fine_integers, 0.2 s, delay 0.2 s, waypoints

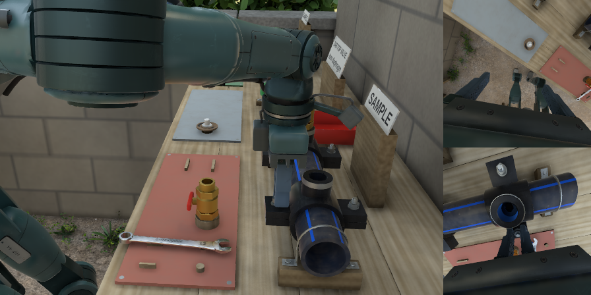R 485 -290 85, 1 0 -100, -35 -94 -1, 14. L 415 205 263, 0 0 -100, 0 -100 0, 110. Base. Camera 237 -776 413, 27 86 -42, 95 -30 1
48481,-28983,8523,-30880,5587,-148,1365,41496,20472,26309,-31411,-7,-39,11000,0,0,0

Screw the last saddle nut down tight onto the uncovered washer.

48216,-29273,8317,-26316,17181,-145,15,41548,20412,26317,-31408,-10,-27,11000,-1,9,1
